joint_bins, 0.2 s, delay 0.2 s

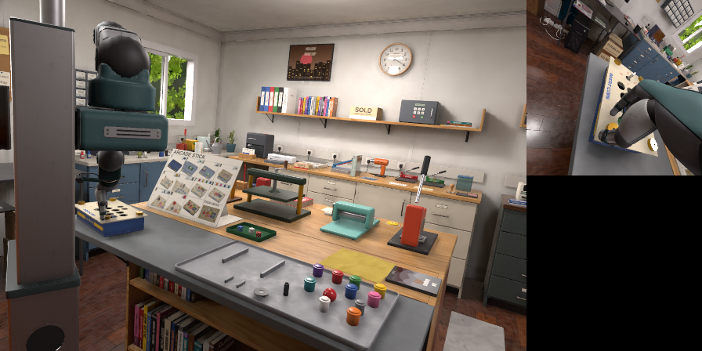R joints -83 67 126 -50 0, 95 397 80, 0 0 -100, 12 99 0, 19, tips 15 22 124, 15 69 125, 6 43 74. Torso joints 860. Base. Camera -138 -836 452, 58 80 -16, 82 -57 9

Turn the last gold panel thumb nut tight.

137 128 129 127 127 44 127 127 129 128 128 128 128 128 128 128 128 128 128
